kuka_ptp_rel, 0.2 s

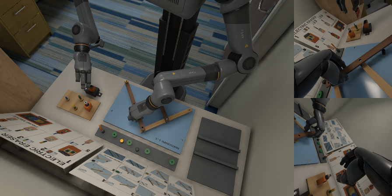R joints 17 62 -56 115 -10 -19 47, 533 -118 990, 46 11 -88, 58 72 39, 30, tips 17 23 123, 26 70 124, 6 70 124, -13 40 67. L joints 6 43 -39 112 31 -50 10, 489 143 890, -2 -2 -100, -80 60 0, 14, tips 17 -31 123, 25 -62 125, 6 -61 124, -13 -42 57. Torso joints 799. Base. Camera 753 355 1696, -40 -25 -88, -57 82 3

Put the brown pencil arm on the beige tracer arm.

R: PTP_REL {A1 0.02, A2 -0.01, A3 -0.02, A4 0.02, A5 0.00, A6 -0.05, A7 -0.01}
R: GRIP(30.5)
L: PTP_REL {A1 0.02, A2 0.32, A3 0.16, A4 -0.72, A5 2.04, A6 1.40, A7 -1.14}
L: GRIP(0.0)
